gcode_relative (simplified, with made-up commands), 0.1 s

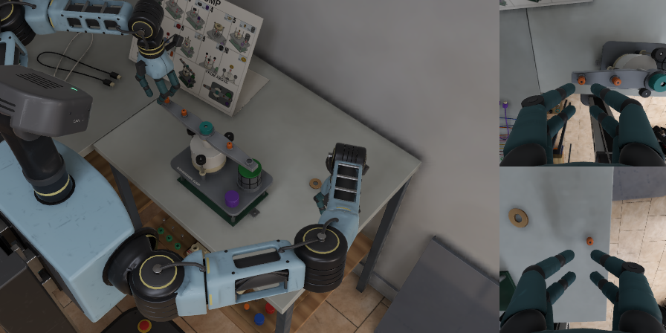R 565 -270 67, -1 1 -100, -7 -100 -1, 22, tips 19 -19 131, 19 19 131, -19 19 131, -19 -19 131. L 441 206 257, 0 0 -100, 2 -100 0, 20, tips 19 19 131, 19 -18 131, -19 -18 131, -19 18 131. Base. Camera -98 -599 1230, 43 40 -81, 68 -73 0

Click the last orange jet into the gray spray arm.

T1 G91 G1 X-0.2 Y-0.4 Z-0.7 A0.0 B0.0 C0.0 S22.0
T2 G91 G1 X0.0 Y0.0 Z0.0 A0.0 B0.0 C0.0 S20.6
